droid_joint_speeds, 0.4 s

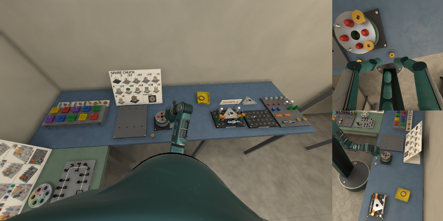R joints 5 17 103 36 -97 128, 493 24 139, 1 0 -100, -52 -85 0, 35, tips 0 -26 152, 22 13 152, -22 13 152. Torso joints 812. Base. Head 8 54. Camera 102 10 837, 58 8 -81, 14 -99 0

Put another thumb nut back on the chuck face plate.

[0.14, -0.17, -0.43, 0.11, 0.27, -0.65, 0.76, 0.000, 0.000, 0.000, 0.000, 0.000, 0.000, 0.000, 0.000, 0.000, 0.000, 0.000, 0.000, 0.000, 0.00, 0.00]
